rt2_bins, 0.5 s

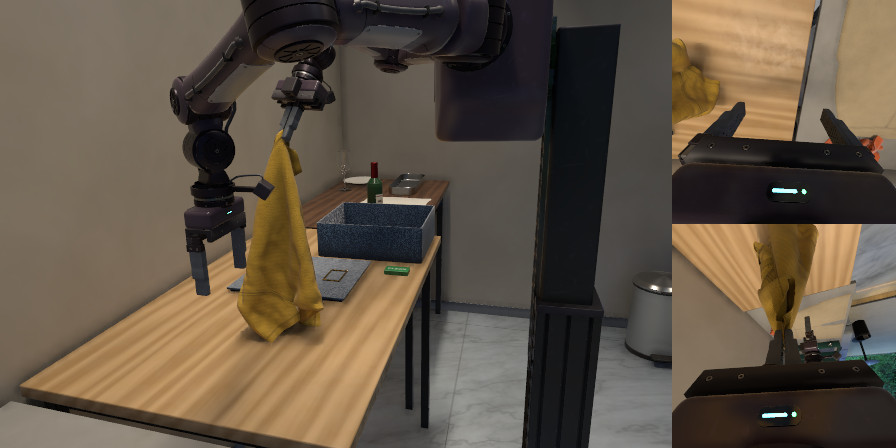R 460 7 1226, 20 54 -82, -96 27 -5, 2. L 452 318 1030, 0 0 -100, 0 100 0, 110. Base. Camera 17 1010 1333, 31 -91 -27, -95 -31 -4

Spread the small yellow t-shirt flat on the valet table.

0 129 128 127 128 128 128 255 128 128 128 128 128 128 0 128 128 128
